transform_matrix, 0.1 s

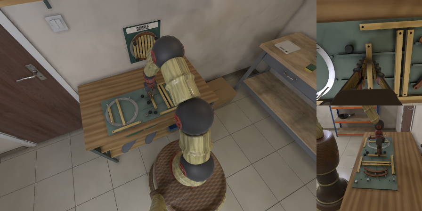R 622 -38 40, 1 0 -100, -4 -100 0, 17. Camera 41 163 938, 46 -21 -86, -41 -91 0
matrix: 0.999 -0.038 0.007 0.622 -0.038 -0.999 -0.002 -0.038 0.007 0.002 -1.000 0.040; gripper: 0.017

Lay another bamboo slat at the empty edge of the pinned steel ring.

matrix: 0.999 -0.038 0.010 0.623 -0.038 -0.999 -0.003 -0.035 0.010 0.003 -1.000 0.066; gripper: 0.010
